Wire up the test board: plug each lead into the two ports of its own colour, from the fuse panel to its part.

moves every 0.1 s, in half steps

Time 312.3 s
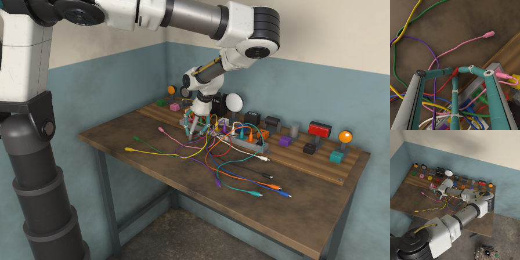C527 R496648525475594525529483594014t500488699i514509699m490506699e536529432

R500504496502500501500
R500500496t500506498m508495497
R501486494t500507498i488492496m509495496
R501468492t500508497i486492495m510494495
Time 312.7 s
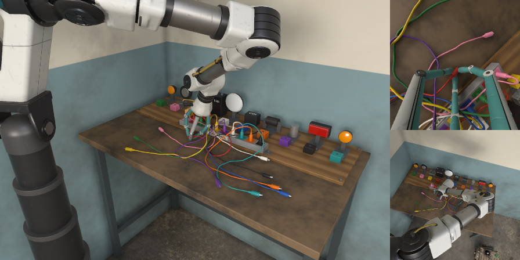C527 R496648525474593526529482594012t500489699i513508699m491505699e536529432

R504444491t500509497i485491495m512493495
R503432493t500508497i487492495m510494496
R502442494e510468482
hold
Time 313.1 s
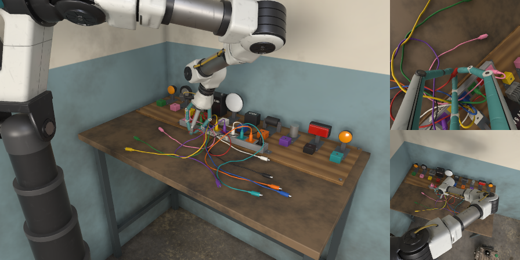C527 R497640523474593526529482594010t500489698i512507699m491504698e538525428

hold
hold
hold
hold
R497470501t500513495i482489492m516491493
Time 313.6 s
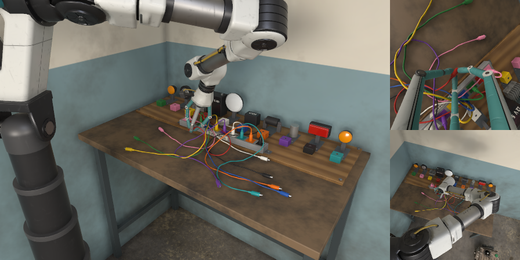C527 R497638523474593526529482594010t500489698i512507699m491504698e538524428

R500444504502496496500t500516494i477486490m520489491
R502422512502486490500m521489491
R502420516503472482500i477486489
R502422525506464476500
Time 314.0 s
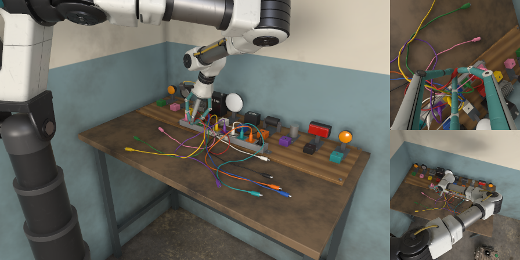C527 R498629525476594526523480595009t500490698i511507699m492504698e539521427

R504428532506458472500
R506434537506458472500
R509440541506458472500
R510446543506458472500
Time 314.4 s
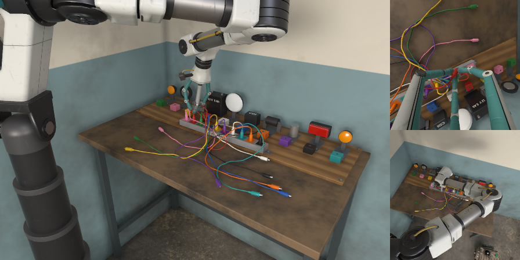C527 R499620530484596524501475597008t500490698i511507699m492504698e538519430

R511452546506458470500
R512456549506458470500
R514460549508458471500
R513466551507458473500e491494535
